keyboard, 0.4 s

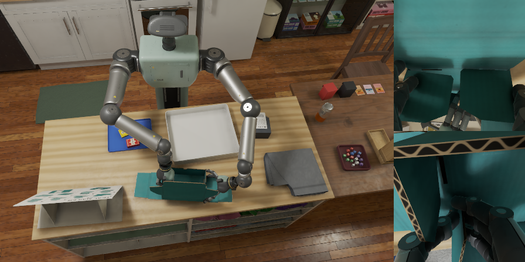R -99 1552 529, 0 93 -37, 100 -1 -3, 0, tips 0 -7 144, 23 -1 143, 0 8 147, -23 3 146. L 124 1550 533, -73 68 6, -12 -4 -99, 124, tips 0 79 143, 23 -75 145, 0 -62 148, -23 -88 137. Base. Camera 1584, 4 87 49, 100 -4 0

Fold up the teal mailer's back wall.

R> ring 0 1 0 L> x14 thumb 0 -2 0 index 0 3 0 middle 0 0 1
